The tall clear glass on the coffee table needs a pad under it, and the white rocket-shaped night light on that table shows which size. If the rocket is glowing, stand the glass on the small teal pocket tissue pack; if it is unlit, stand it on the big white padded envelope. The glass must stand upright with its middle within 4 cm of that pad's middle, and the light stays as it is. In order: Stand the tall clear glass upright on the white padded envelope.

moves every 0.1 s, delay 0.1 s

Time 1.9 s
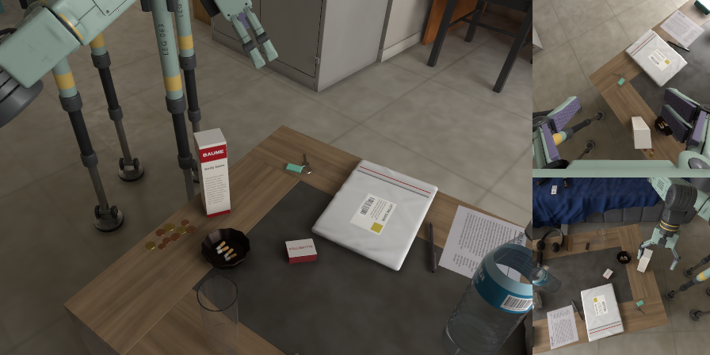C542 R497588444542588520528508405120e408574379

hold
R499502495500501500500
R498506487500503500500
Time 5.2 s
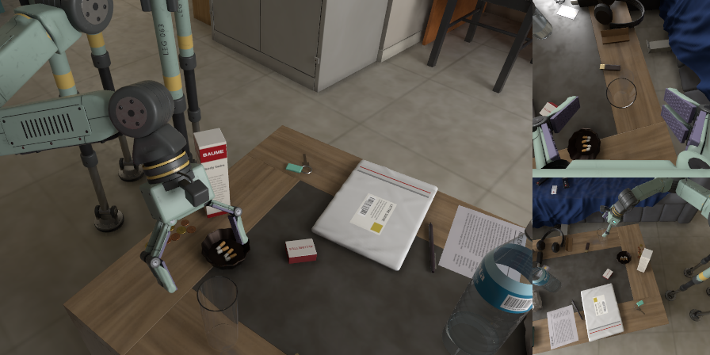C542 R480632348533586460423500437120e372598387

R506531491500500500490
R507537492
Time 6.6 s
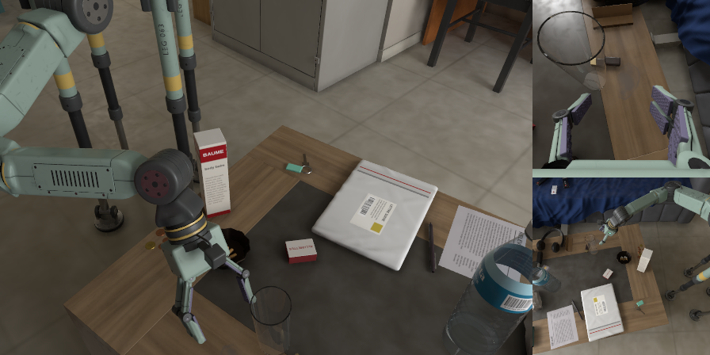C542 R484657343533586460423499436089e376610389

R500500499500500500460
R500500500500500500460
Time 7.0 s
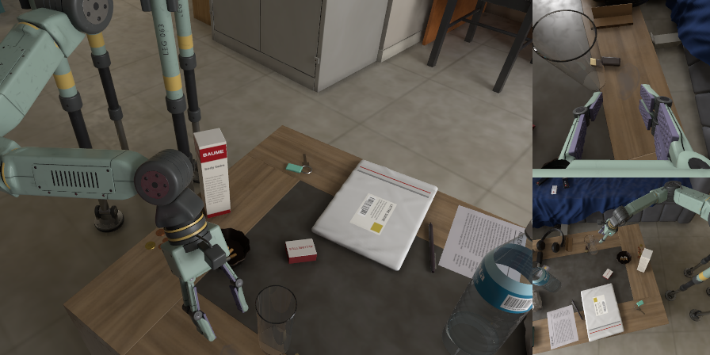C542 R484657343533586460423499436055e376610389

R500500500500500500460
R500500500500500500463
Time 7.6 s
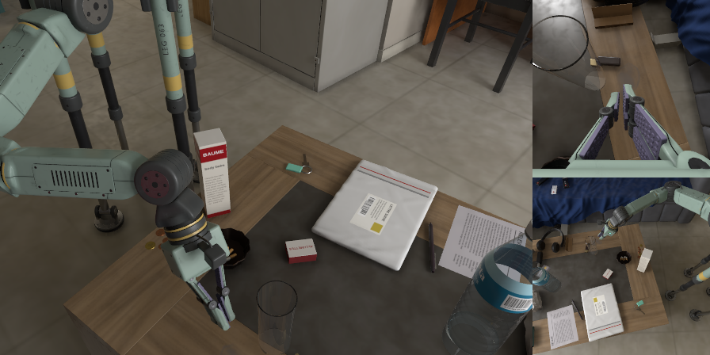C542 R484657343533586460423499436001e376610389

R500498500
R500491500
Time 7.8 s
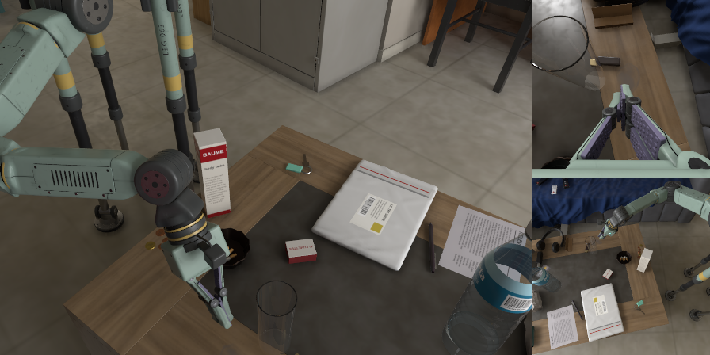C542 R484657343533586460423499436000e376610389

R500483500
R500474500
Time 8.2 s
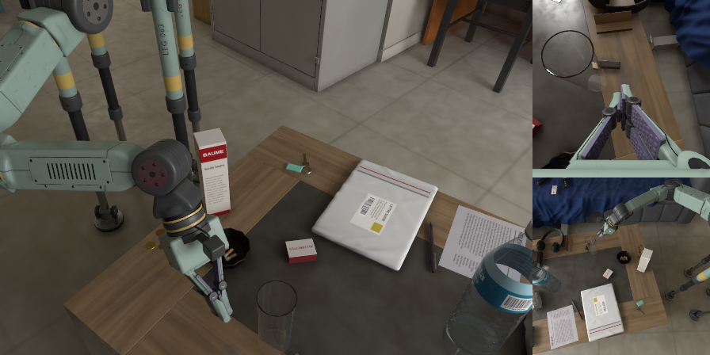C542 R484651343533586460423499436000e376607388

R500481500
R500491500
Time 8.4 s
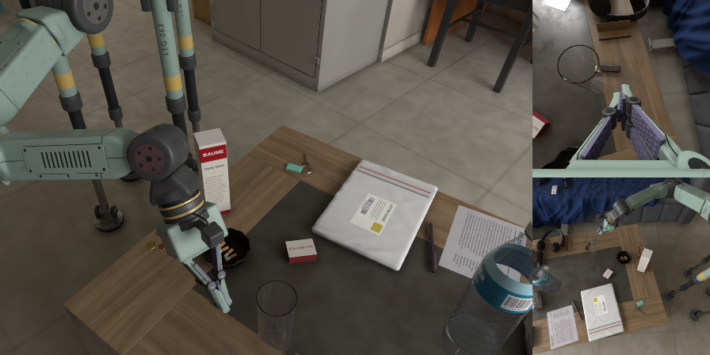C542 R484645343533585460423499436000e376604387

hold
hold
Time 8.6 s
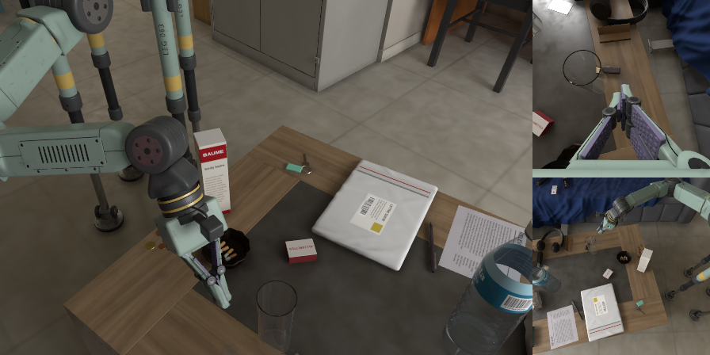C542 R484642343533586460423500436000e376603386

R502497501500500500540
R505494502500500500540
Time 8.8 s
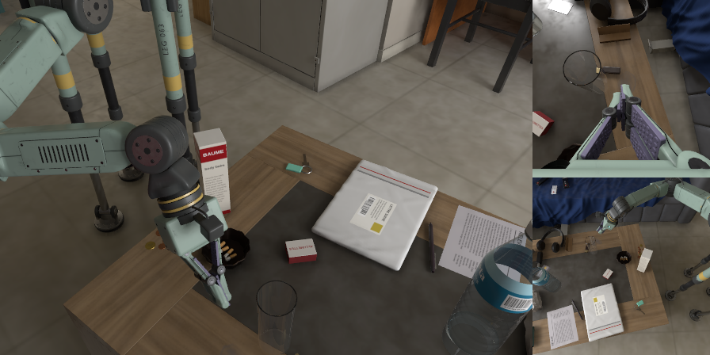C542 R484642343533586460423499436000e376603386

R509490503500500500540
R512488504500500500540
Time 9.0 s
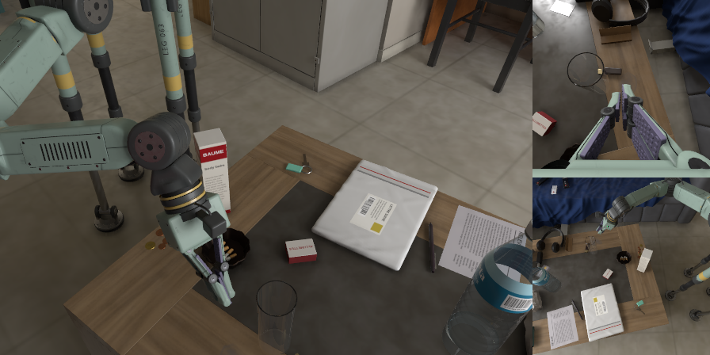C542 R485641343533586460423500436005e377602386

R514488506500500500540
R516490507500500500540
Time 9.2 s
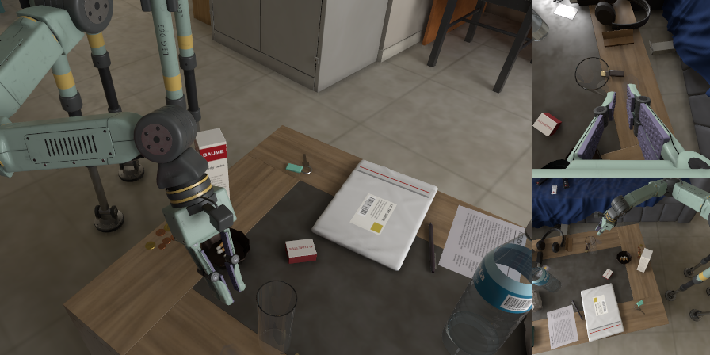C542 R488638344533586460423500436022e379601385

R518492507500500500540
R519493507500500500540
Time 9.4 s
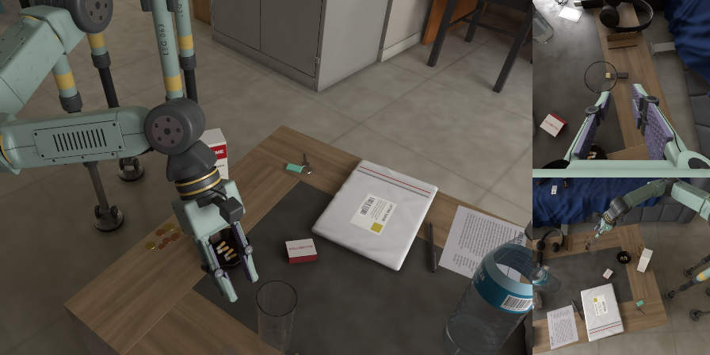C542 R491636346533586460423500436040e382599384

R518495508500500500540
R516497507500500500540
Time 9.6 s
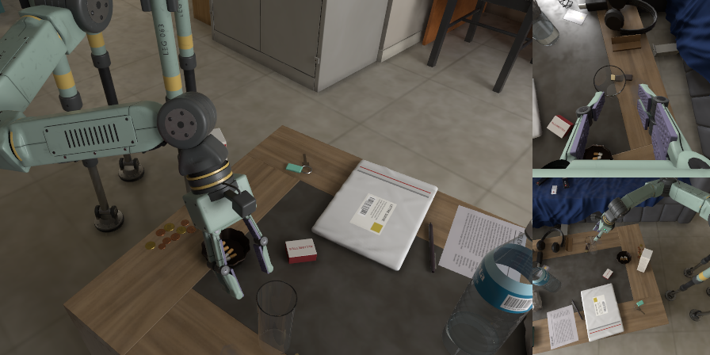C542 R495635347533586460423500436058e386598383

R513499505500500499540
R509500503
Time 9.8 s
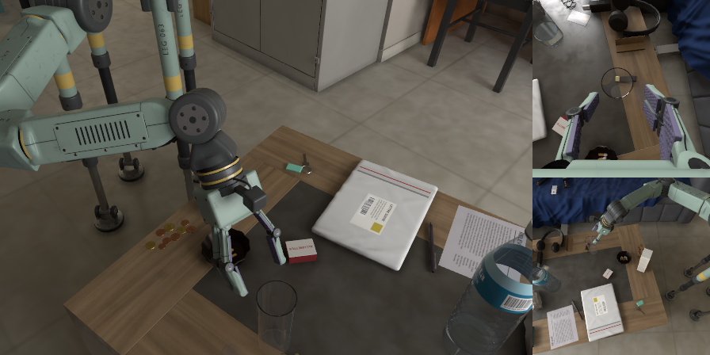C542 R499634349532586460423499436076e389597382

R505500502
hold
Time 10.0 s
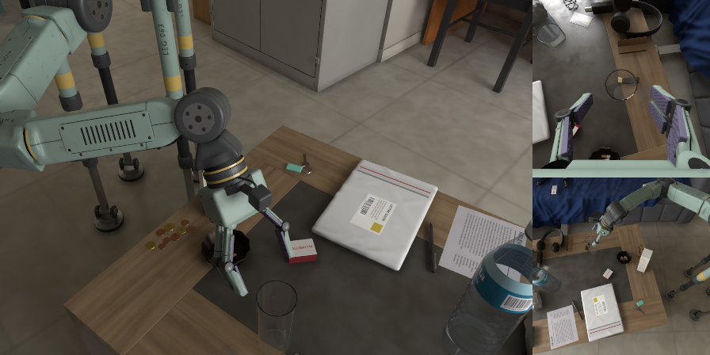C542 R500634349533585460423500436093e391598382

hold
hold
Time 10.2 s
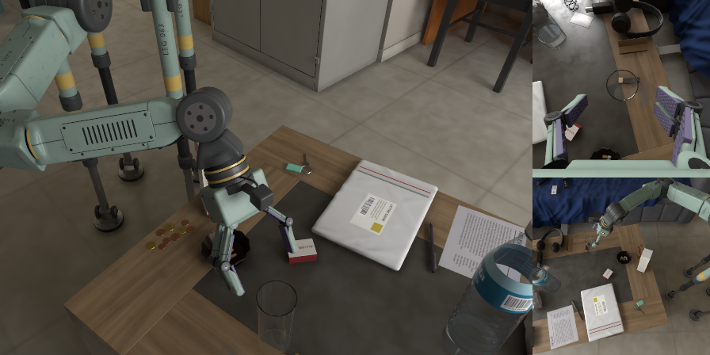C542 R500634349533585460423500436102e391598382

R502506497
R505513494
R508521490
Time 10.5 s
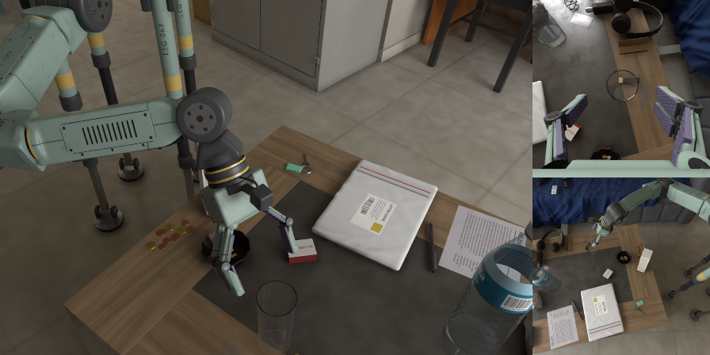C542 R501635349533585460423500436102e391598382

R509526488500500500497
R509531488
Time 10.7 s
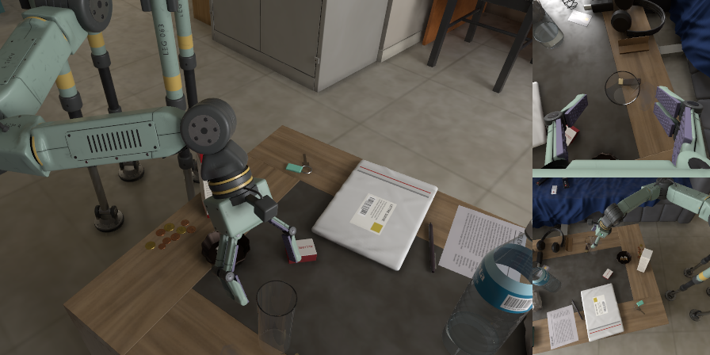C542 R502639347533586460423500436102e393600382

R509532489500500500495
R507528491
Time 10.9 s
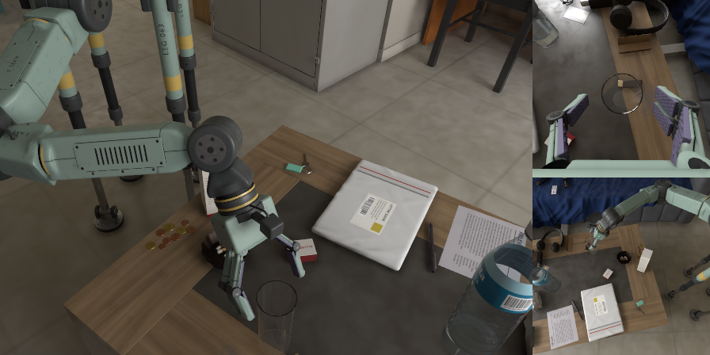C542 R504645344533586460423500436099e395602382

R505521494
R503516496
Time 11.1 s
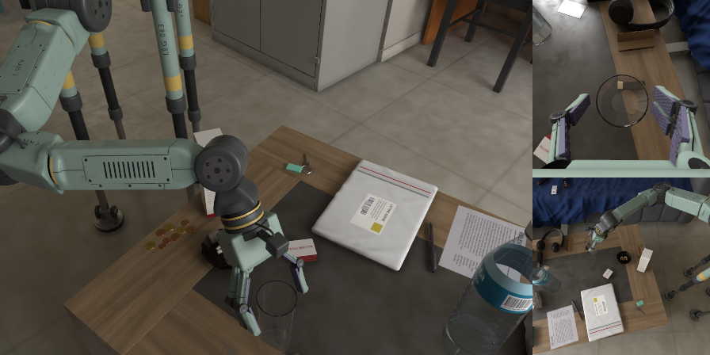C542 R506652342533586461423500436096e397605383

R502512497
R501507499
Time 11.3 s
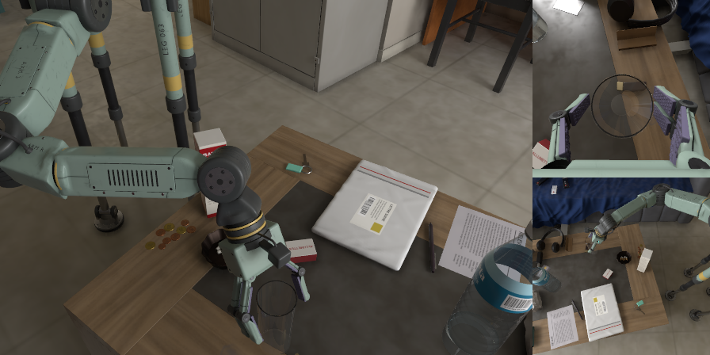C542 R507655341533586460423500436096e398606383

hold
R500500500
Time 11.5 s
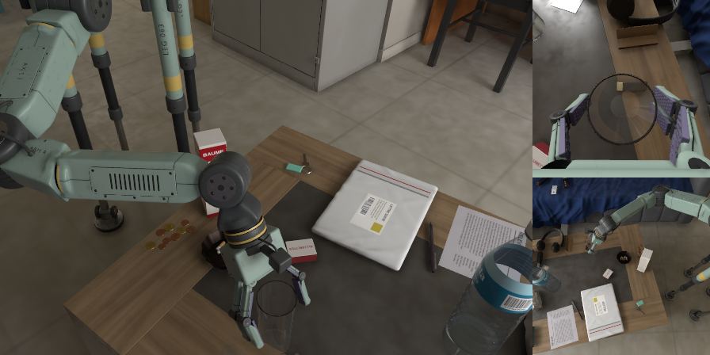C542 R507657341533586460423500436096e398607383

R500499500500500500460
R500500500500500500460
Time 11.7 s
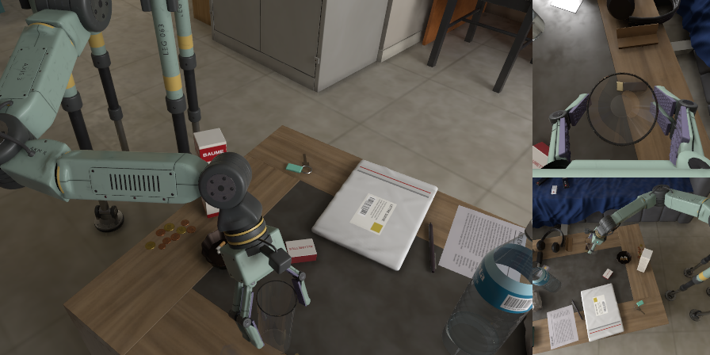C542 R507657341533586460423500436096e398607383

R500500500500500500460
R500500500500500500460
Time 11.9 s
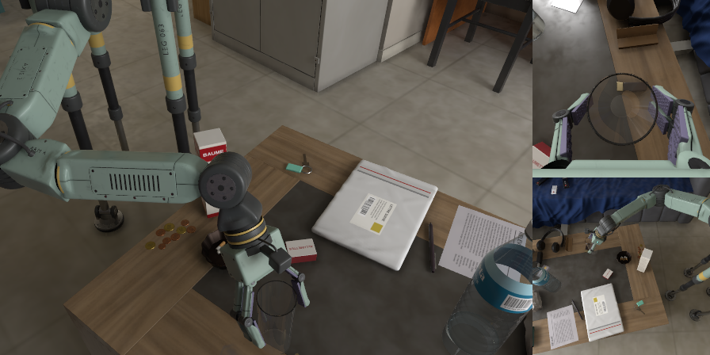C542 R507657341533586460423500436089e398607383

R500500500500500500460
R500500500500500500460
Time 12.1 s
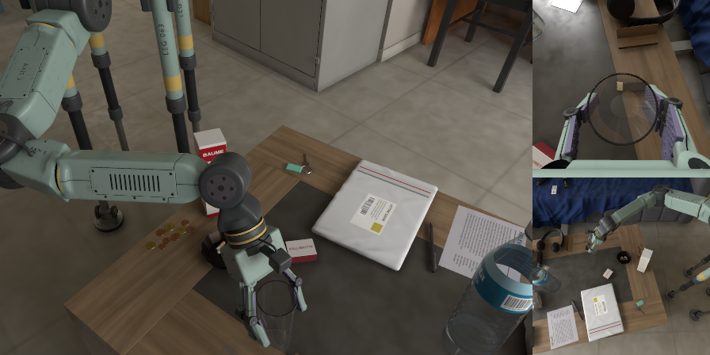C542 R507657341533586460423500436072e398607383

R500500500500500500460
R500500500500500500460
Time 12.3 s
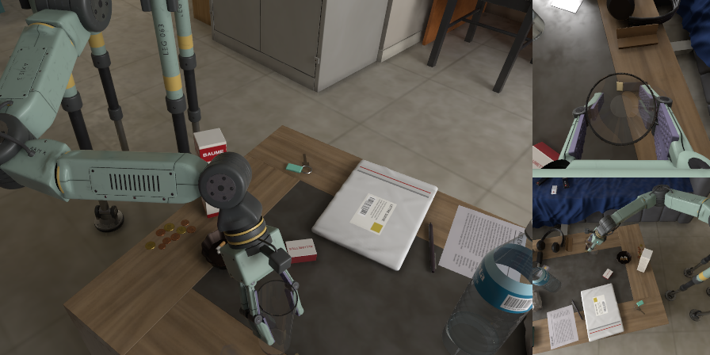C542 R507657341533586460423500436060e398607383

R500500500500500500490
R500500500500500500490
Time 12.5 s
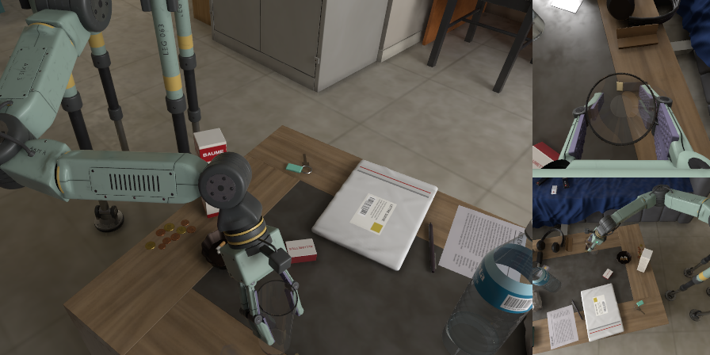C542 R507657341533586460423500436059e398607383

R500499500500500500490
R500492500
R500483500
